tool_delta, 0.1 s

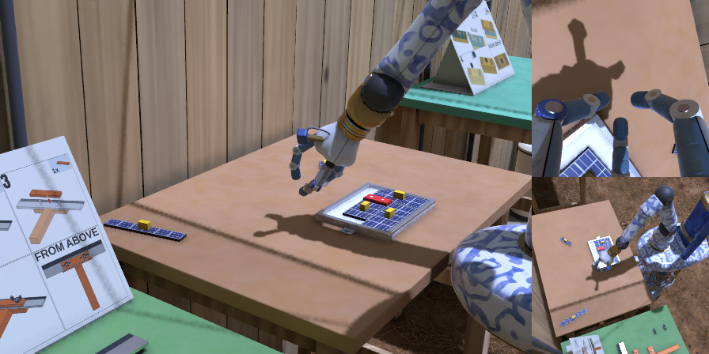R 88 509 1312, -49 82 30, 11 -29 95, 29, tips 0 -23 146, 19 11 146, -19 11 146. Camera 592, 1 36 93, 100 -2 0

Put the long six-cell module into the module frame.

R553477522499505497490t500506498i493496497m506496497
